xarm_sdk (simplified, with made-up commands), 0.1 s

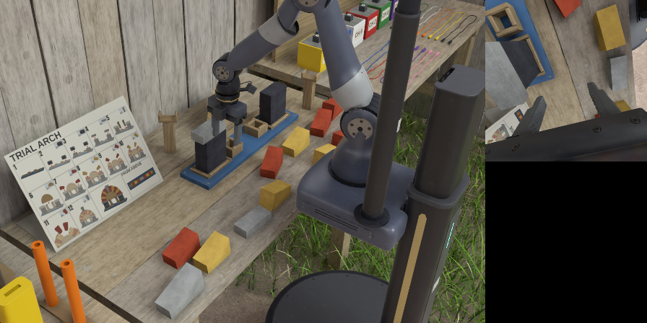R 437 111 212, 1 4 -100, -100 3 0, 69. Base. Camera -467 1276 1197, 47 -65 -59, -81 -59 1
arm.set_servo_cartesian([436.7, 110.9, 211.6, -179.7, 2.4, -91.6])
arm.set_gripper_position(532)
base.move(0.0, 0.0, 0.0)

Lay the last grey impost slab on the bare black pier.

arm.set_servo_cartesian([394.8, 134.5, 190.2, -179.8, -0.9, -92.1])
base.move(-0.1, 0.0, 0.0)
